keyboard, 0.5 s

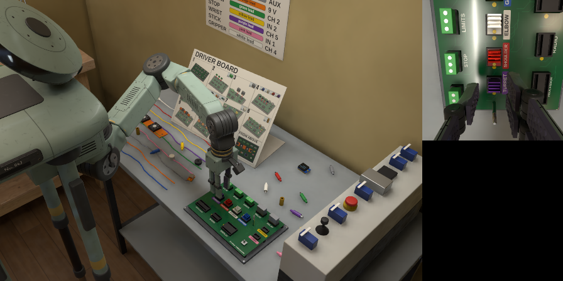R 28 923 896, 0 100 -1, -75 0 -66, 31. Base. Camera 995, 0 63 77, 100 0 0

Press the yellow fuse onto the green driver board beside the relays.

> d103 r16 s47 k5 e4 l4
